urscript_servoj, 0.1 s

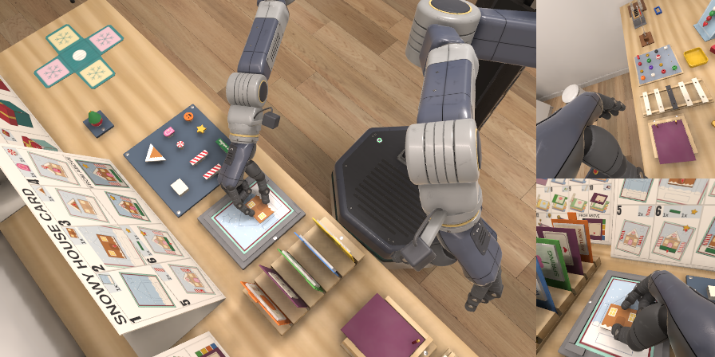R joints 59 55 -91 85 68 -34 39, 576 -146 30, 5 64 -77, 100 -8 0, 13, tips 16 27 125, 15 67 126, 7 44 66, -10 42 59, -21 41 53. L joints -46 95 68 69 -113 -97 76, 554 195 276, 19 -12 -98, 20 -97 16, 96, tips 15 12 123, 21 -106 124, 4 -106 125, -13 -107 122, -28 -104 102. Torso joints 561. Camera 812 142 922, -30 -32 -90, -68 73 -3
servoj([1.0306, 0.9676, -1.5955, 1.4752, 1.1851, -0.5979, 0.6762]) # right
rq_move(220) # right
set_thumb([0.016, 0.027, 0.125]) # right
set_index([0.015, 0.067, 0.126]) # right
set_middle([0.007, 0.044, 0.066]) # right
set_ring([-0.010, 0.042, 0.059]) # right
set_little([-0.021, 0.041, 0.053]) # right
servoj([-0.8083, 1.6594, 1.1892, 1.2050, -1.9717, -1.7003, 1.3221]) # left
rq_move(0) # left
set_thumb([0.015, 0.012, 0.123]) # left
set_index([0.021, -0.106, 0.124]) # left
set_middle([0.004, -0.106, 0.125]) # left
set_ring([-0.013, -0.107, 0.122]) # left
set_little([-0.028, -0.104, 0.102]) # left
set_torso([0.561])

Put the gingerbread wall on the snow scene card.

servoj([1.0274, 0.9736, -1.5933, 1.4640, 1.2249, -0.5999, 0.6348]) # right
rq_move(255) # right
set_thumb([0.015, 0.032, 0.124]) # right
set_index([0.015, 0.062, 0.125]) # right
set_middle([0.007, 0.044, 0.067]) # right
set_ring([-0.010, 0.042, 0.060]) # right
set_little([-0.021, 0.041, 0.054]) # right
